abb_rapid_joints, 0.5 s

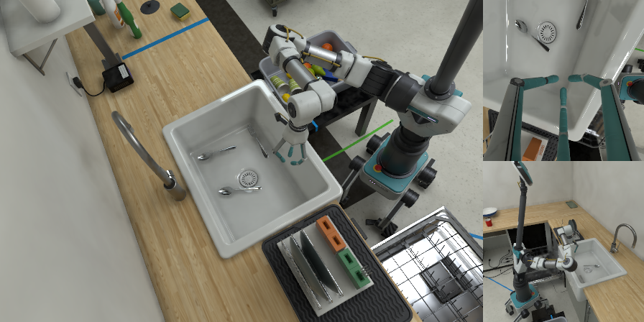R joints 148 62 -99 128 111 -99 -81, 544 -267 199, 17 -6 -98, -82 55 -17, 24, tips 0 -18 199, 16 9 199, -16 9 200. Torso joints 140. Base. Camera 950 82 1285, -24 -39 -89, -67 73 -14
MoveAbsJ [148.1,62.2,-99.4,128.2,110.7,-98.7,-81.1], vmax, fine, tool0;
g_MoveTo 23.5;
Set_thumb [0.0,-18.3,199.2];
Set_index [15.6,9.1,199.3];
Set_middle [-15.9,8.8,199.7];
Set_torso [140.2];
Set_base [0.0,0.0,0.0];

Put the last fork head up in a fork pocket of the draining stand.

MoveAbsJ [144.3,78.0,-106.2,122.0,107.2,-104.5,-111.3], vmax, fine, tool0;
g_MoveTo 23.6;
Set_thumb [0.0,-17.5,199.3];
Set_index [14.8,9.6,199.3];
Set_middle [-15.9,8.8,199.6];
